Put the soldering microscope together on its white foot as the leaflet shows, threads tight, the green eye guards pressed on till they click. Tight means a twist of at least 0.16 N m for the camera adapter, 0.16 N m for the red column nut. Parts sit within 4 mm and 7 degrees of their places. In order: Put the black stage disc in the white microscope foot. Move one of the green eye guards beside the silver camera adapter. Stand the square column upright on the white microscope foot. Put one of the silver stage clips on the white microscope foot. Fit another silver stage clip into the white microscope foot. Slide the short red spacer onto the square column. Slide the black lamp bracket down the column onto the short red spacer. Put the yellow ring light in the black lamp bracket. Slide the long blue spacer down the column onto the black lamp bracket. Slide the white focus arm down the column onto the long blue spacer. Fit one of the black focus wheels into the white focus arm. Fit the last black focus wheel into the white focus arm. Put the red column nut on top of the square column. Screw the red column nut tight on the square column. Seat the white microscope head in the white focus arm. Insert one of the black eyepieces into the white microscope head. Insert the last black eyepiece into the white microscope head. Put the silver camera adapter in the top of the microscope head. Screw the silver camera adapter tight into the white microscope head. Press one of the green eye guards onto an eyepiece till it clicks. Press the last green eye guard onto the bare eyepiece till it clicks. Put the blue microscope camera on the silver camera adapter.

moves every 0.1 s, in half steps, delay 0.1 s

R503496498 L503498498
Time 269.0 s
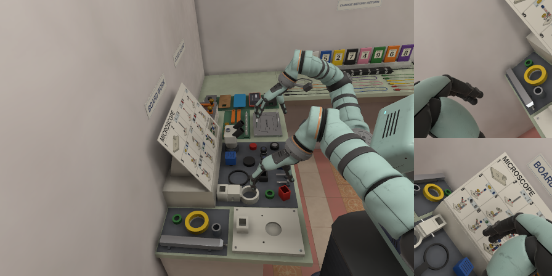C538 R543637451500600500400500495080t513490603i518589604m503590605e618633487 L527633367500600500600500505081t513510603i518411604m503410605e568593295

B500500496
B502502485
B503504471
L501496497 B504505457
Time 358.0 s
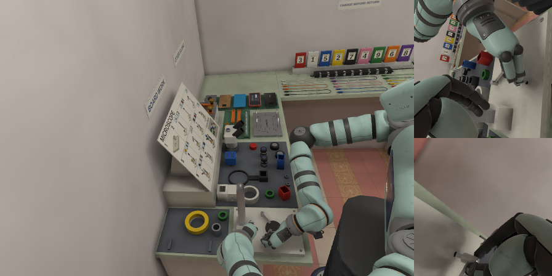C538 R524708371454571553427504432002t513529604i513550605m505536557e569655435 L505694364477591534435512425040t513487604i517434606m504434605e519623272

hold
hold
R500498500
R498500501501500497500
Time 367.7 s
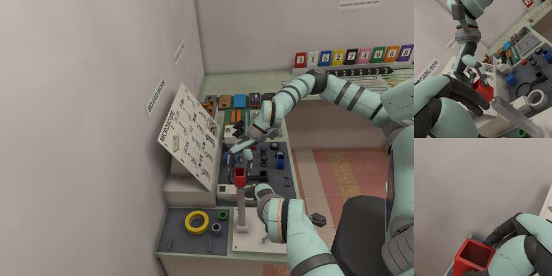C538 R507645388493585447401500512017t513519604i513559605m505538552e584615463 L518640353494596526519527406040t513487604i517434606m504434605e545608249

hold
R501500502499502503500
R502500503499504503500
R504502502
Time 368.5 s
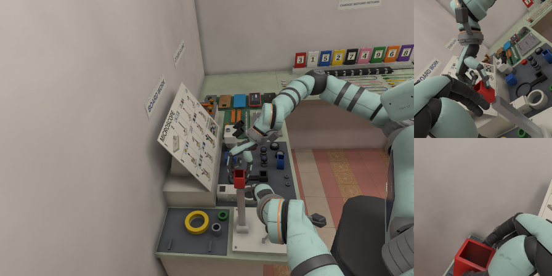C538 R506648388491584447401499514017t513519604i513559605m505538552e584616463 L518640353494596526519527406040t513487604i517434606m504434605e545608249

R503518501
R504528500
R505540501
R504556502
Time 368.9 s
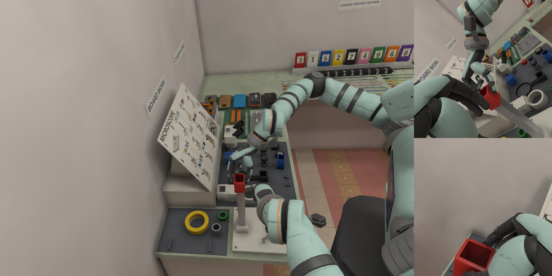C538 R506655388492584447401499514017t513519604i513559605m505538552e583620464 L518640353494596526519527406040t513487604i517434606m504434605e545608249

R503570501
R503576501
R503578501
R503576501
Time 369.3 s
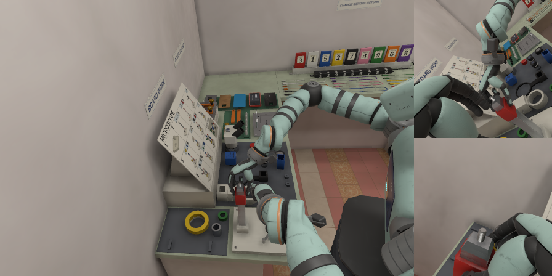C538 R506672388492584447401499514017t513518604i513559605m505538552e582631464 L518640353494596526519527406040t513487604i517434606m504434605e545608249

R503576501
R503578501
R503574501
R503562501
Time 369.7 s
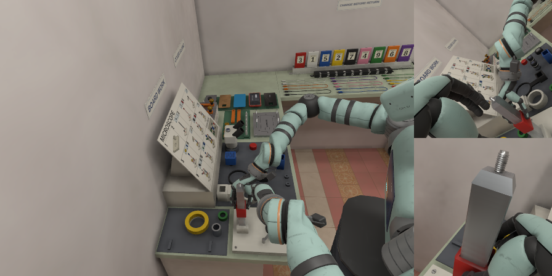C538 R506689388492584447401499514018t513518604i513559605m505538552e583644463 L518640353494596526519527406040t513487604i517434606m504434605e545608249

R504546502
R503532501
R503522501
R503514501
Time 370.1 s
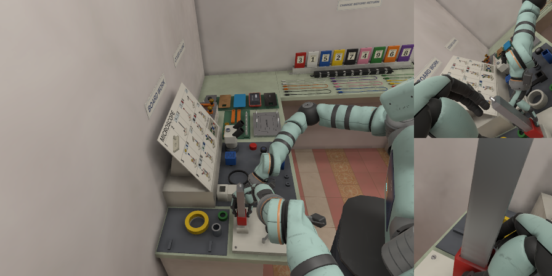C538 R506698388492584447401499514018t513518604i513559605m505538552e583650463 L518640353494596526519527406040t513487604i517434606m504434605e545608249

R503508501
R503502501
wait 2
Rt500504499i500496499
R504496502t500499500i500499500
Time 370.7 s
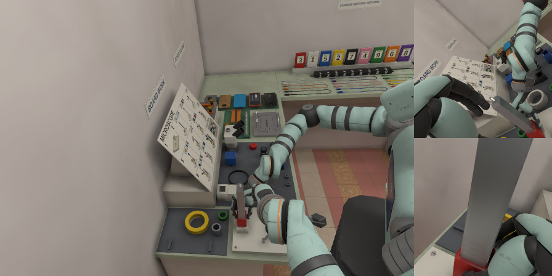C538 R506699388491584447401499514018t513518604i513559605m505538552e583651462 L518640353494596526519527406040t513487604i517434606m504434605e545608249

Ri500501500
Rt500498500i500502500
Rt500498500i500502500
R502492503t500497500i500503500
R504474514t500495500i500505500m500499504e503474510
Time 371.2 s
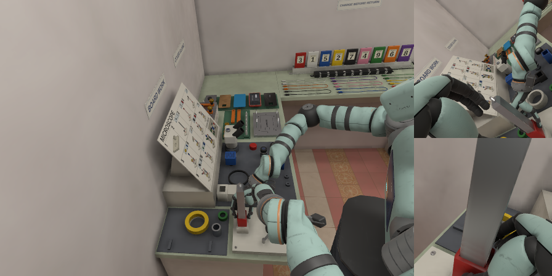C538 R506699389492584447401499514022t513515604i513562605m505538552e584651463 L518640353494596526519527406040t513487604i517434606m504434605e545608249

R506452526t500496500i500505500m500499505e508456521
R508434530
R507420528m500500505
R505406516m500500505
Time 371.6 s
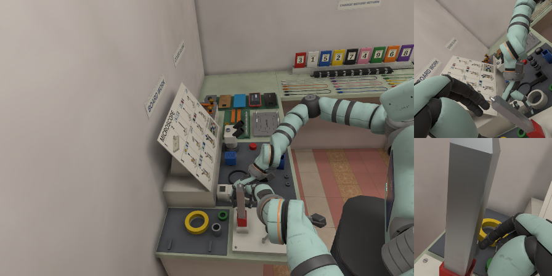C538 R507686395491584447401499514027t513512604i513567605m505537558e586640468 L518640353494596526519527406040t513487604i517434606m504434605e545608249

R503402505
R503400501
R502398499
R504404500m500499501
